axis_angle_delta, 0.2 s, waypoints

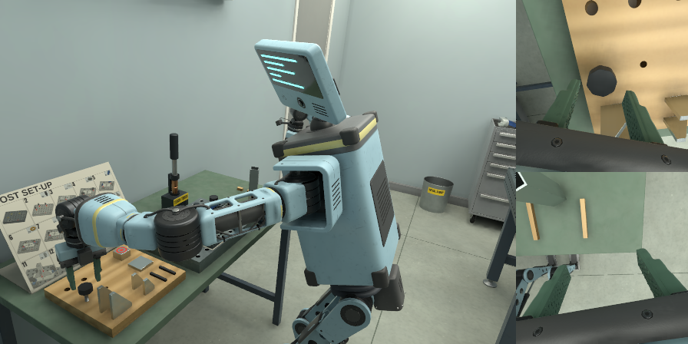R 346 -436 208, 14 2 -99, 14 -99 0, 81. L 526 551 71, 0 0 -100, -41 -91 0, 52. Base. Camera -216 1086 719, 40 -85 -35, -89 -45 6

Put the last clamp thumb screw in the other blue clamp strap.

right position: 0.0 0.0 0.0
left position: 0.4 -0.1 -0.6; rotation: 0.42 -0.59 -0.69 0.6
base: 0.0 0.0 0.0
